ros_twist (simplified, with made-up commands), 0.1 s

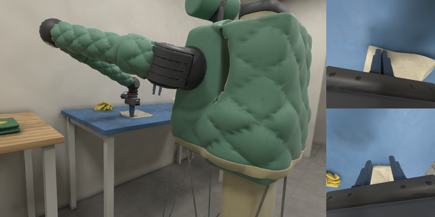R 739 -301 951, 0 17 -98, -94 -34 -6, 40. L 652 -12 815, 4 0 -100, 100 0 4, 2. Base. Camera -346 670 1040, 71 -69 -14, -69 -72 4

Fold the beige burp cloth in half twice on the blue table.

right_twist: {linear: {x: 0.000, y: 0.000, z: 0.000}, angular: {x: 0.00, y: 0.00, z: 0.00}}
right_gripper: {position: 0.040}
left_twist: {linear: {x: 0.003, y: 0.001, z: 0.018}, angular: {x: 0.00, y: 0.00, z: 0.00}}
left_gripper: {position: 0.002}
cmd_vel: {linear: {x: 0.000, y: 0.000}, angular: {z: 0.00}}
